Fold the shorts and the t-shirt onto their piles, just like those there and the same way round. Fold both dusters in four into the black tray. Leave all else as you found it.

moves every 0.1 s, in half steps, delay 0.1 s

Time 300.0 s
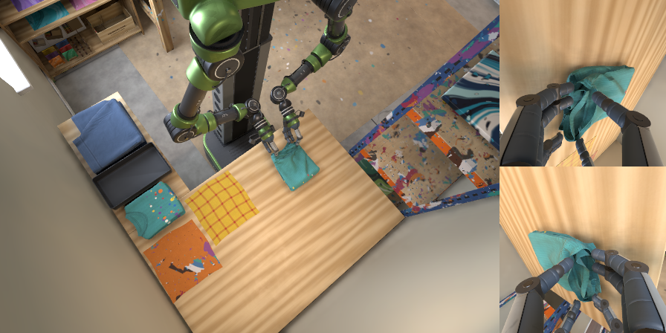C572 R548842377540581457460558571026t500477646i512521647m488521647e448776375 L573842390524581446551442437026t500522645i512479647m488479647e611776484

R487488519524498515500 L485488520522502514500
R493478508522496514500 L494478511522502514500
R499466498516498511500 L499466503516502512500
R502462495512498508500 L502462499513502510500
R503460492510498507500 L504460498510502507500
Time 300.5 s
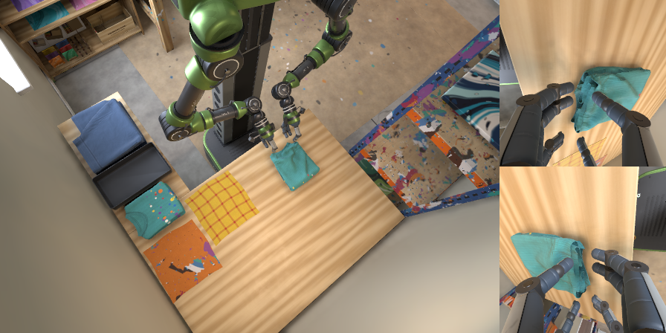C572 R545839381532590472453541578026t500477646i512521647m488521647e443774376 L571839395515590459555458428026t500522645i512479647m488479647e612774489

R505462491510498507500 L505462498510502507500
R505466491 L505466498
R503474492505500502500 L503474497504500505500
R502486495 L502486499
hold
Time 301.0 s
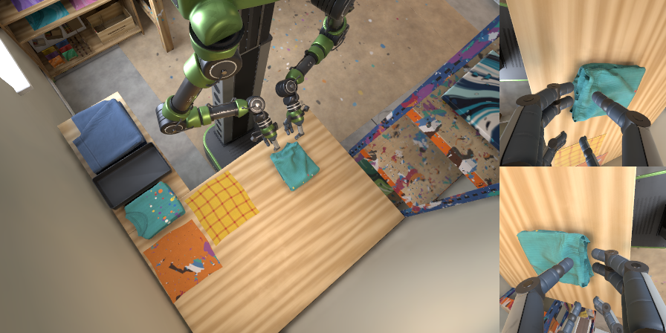C572 R546831379529593477451534580026t500477646i512521647m488521647e440773382 L571831394510593464556465425026t500522645i512479647m488479647e609773494

R500500500 L500500500
hold
hold
hold
R510500487502500504500t500493500i500508500m500508500 L508498488503500501500t500508500i500492500m500492500
R520496471507502506500 L516496473508500503500
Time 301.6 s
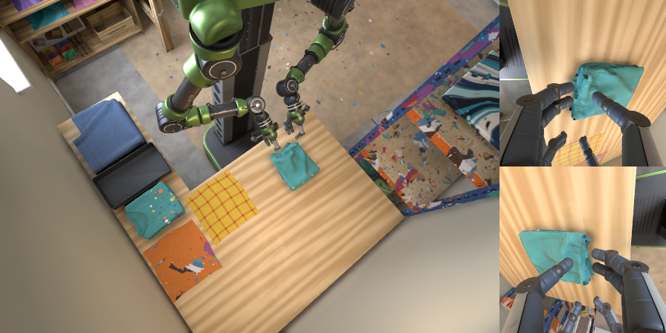C572 R546830379529593478451534580026t500477646i512521647m488521647e439773383 L572830394510593465557466425026t500522645i512479647m488479647e608773495

R537492451511502510500 L531490451512498508500
R547488433516504511500 L541490436516496511500
R557490422516504512500 L551490422518496512500
R558492415518504512500 L555492416519496513500
R560496414519504513500 L556496416519496513500
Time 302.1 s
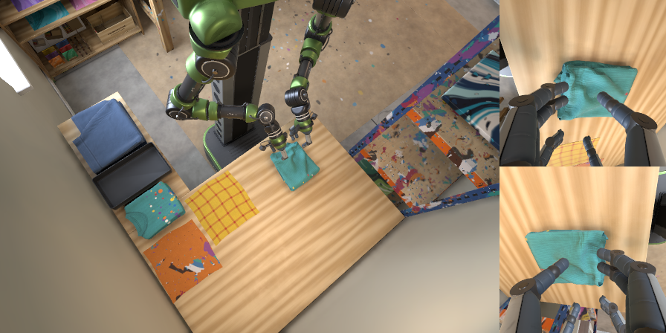C572 R554828367521597487451522584041t500471646i512529647m488529647e447778399 L578828383504597475560477423042t500530645i512471647m488471647e591778494

R560500414519504513500 L555500416519496513500
R560506414517506514500 L553506417520496511500
R559514417517506514500 L552514420520494511500
R558524419517506514500 L552522420520494511500
R556530425517506514500 L549530423520494511500
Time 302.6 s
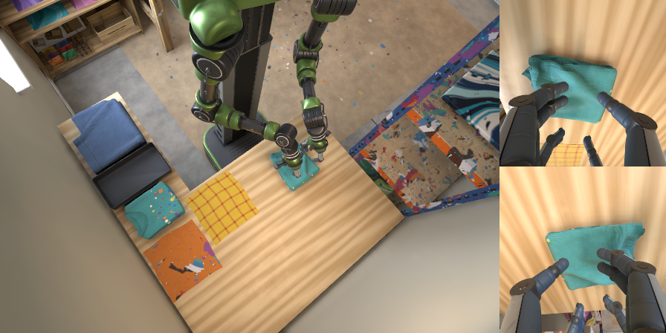C572 R567829350511599500453505588041t500471646i512529647m488529647e472785402 L590829366496599489564494423042t500530645i512471647m488471647e578785473

R547532438515506513500 L541530436517494508500
R533526452511504510500 L529526452514496507500
R518516472 L516516473
hold
hold
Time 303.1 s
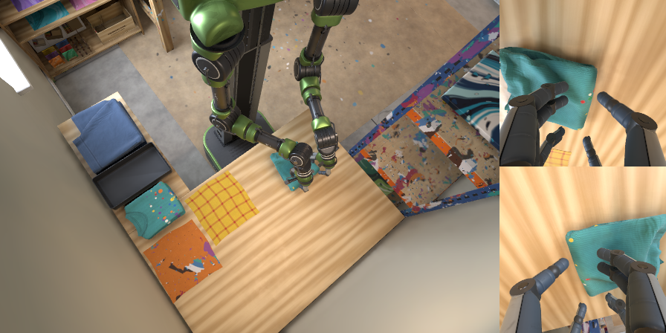C572 R575834338503600509455493589041t500471646i512529647m488529647e491787393 L597834354490600500566507425042t500530645i512471647m488471647e579787453

hold
hold
hold
R502510499 L500510500
R502518499 L500518500
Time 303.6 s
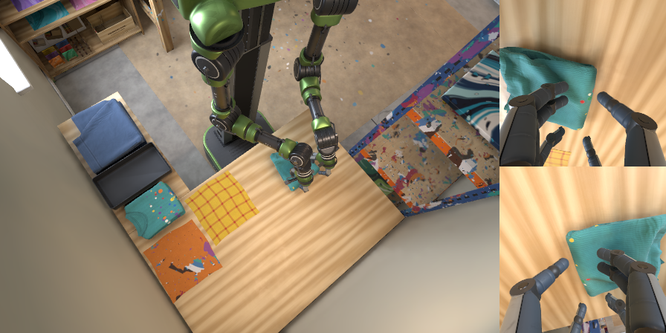C572 R575834338503600509455494589041t500471646i512529647m488529647e491787393 L597834354490600500566506425042t500530645i512471647m488471647e579787453

R502528499503502501500 L500530500503498501500
R504536498 L502536499
R505542496503500503500 L502542499504498500500
R505544496 L502544499
R503538497502500504500 L503538501503500501500
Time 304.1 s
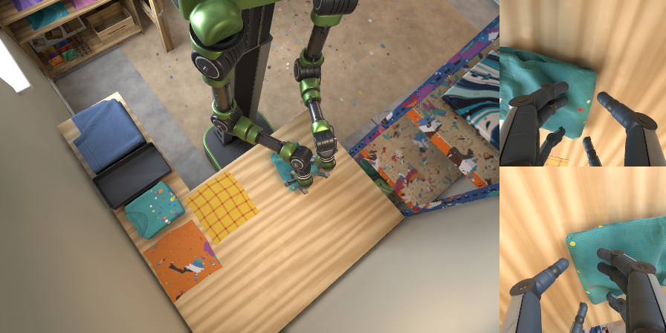C572 R576841338502599511456492589041t500471646i512529647m488529647e492786392 L597841354490599502567508426042t500530645i512471647m488471647e579787452

R501528497 L502530499
R500518500
hold
hold
L499502503
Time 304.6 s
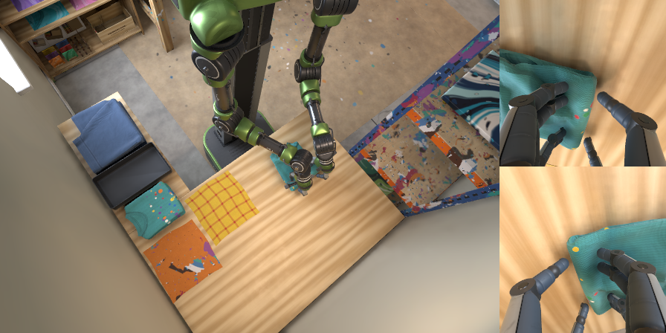C572 R576845337501599511456491589041t500471646i512529647m488529647e494786391 L598845354489599503567509426042t500530645i512471647m488471647e579787451

L499502503502500499500
hold
hold
hold
R500502500 L498504501
R500504500 L498506501
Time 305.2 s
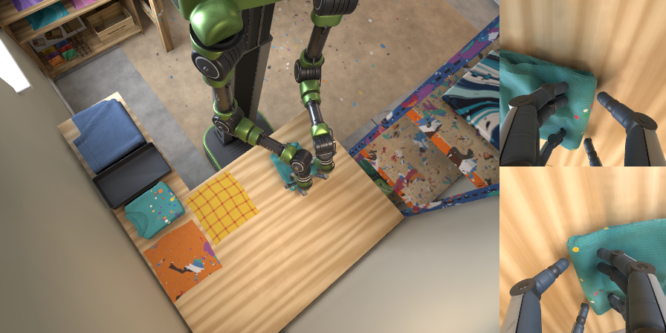C572 R576845337501599511456491589041t500471646i512529647m488529647e494786391 L598845354490599503567510426042t500530645i512471647m488471647e579786450

R500508500 L498508501
R499510503 L498510501
R499510503 L499510503
R499510503 L499510503
R499510503 L499510503
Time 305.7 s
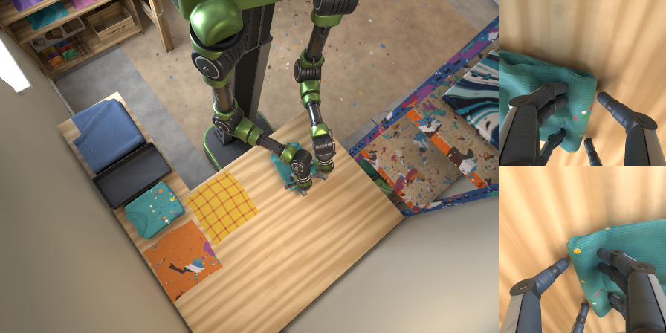C572 R576847337501599511456490589041t500471646i512529647m488529647e494786391 L597847354490599503566510426042t500530645i512471647m488471647e579786450

R499510503 L498510501
R499510503 L498510501
R499510503 L498510501
R499512503 L499512503
R499512503 L499512503
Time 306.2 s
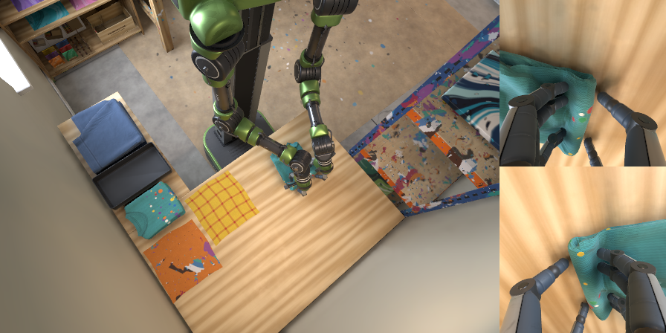C572 R576848337501599511456491589041t500471646i512529647m488529647e494786391 L597848354489599504567510426042t500530645i512471646m488471646e579786450

R498500501i500501500 L498500501
Ri500501500m500501500
hold
L501502502
R499502503
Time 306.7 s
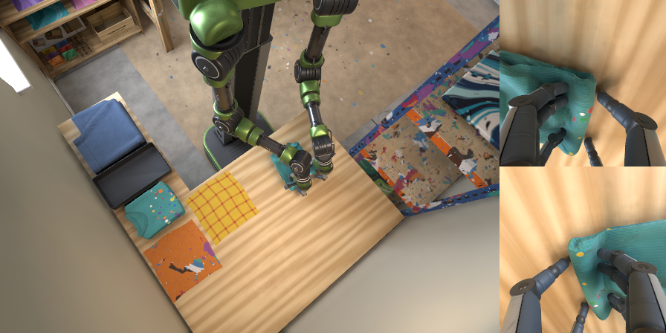C572 R576848337501599511456490589041t500471646i512529646m488529647e494786391 L597848354489599504567510426042t500530645i512471646m488471646e579786450

hold
Li500499501
Rm500501500 Lm500499501
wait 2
R499504503 L499506503
R499506503
R499508503 L497508503
hold
